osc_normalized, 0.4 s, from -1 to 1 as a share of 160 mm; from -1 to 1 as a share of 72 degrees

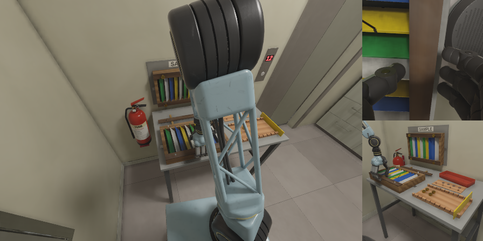R 478 12 69, 0 0 -100, -99 -10 0, 50, tips 0 -38 176, 30 35 178, 0 35 178, -30 35 178. Base. Camera 21 191 796, 71 -10 -70, -15 -99 0

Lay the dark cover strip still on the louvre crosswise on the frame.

[0.000, 0.001, -0.007, 0.000, 0.000, 0.000, 0.48, 0.000, 0.038, 0.001, 0.000, -0.032, 0.000, 0.000, -0.032, 0.000, 0.000, -0.038, 0.000, 0.000, 0.000, 0.000]
